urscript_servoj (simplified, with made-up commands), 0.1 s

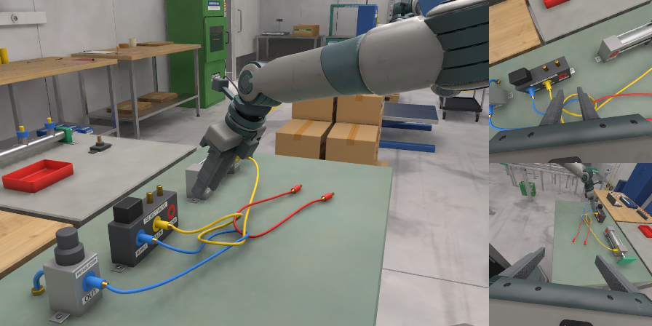R joints 38 37 -23 134 -87 85 -18, 442 -70 1148, 1 80 -60, 100 1 3, 128. L joints 57 80 -73 99 -110 46 21, 622 567 970, 52 -3 -85, -8 -100 -1, 34. Torso joints 814. Camera 132 1232 1310, 48 -81 -33, -86 -51 0
right: servoj([0.6622, 0.6436, -0.4017, 2.3379, -1.5202, 1.4841, -0.3201])
right: rq_move(0)
left: servoj([0.9912, 1.3880, -1.2666, 1.7336, -1.9249, 0.7981, 0.3718])
left: rq_move(187)
set_torso([0.814])

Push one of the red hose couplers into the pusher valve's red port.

left: servoj([0.9938, 1.3856, -1.2625, 1.7679, -1.7792, 0.7905, 0.0966])
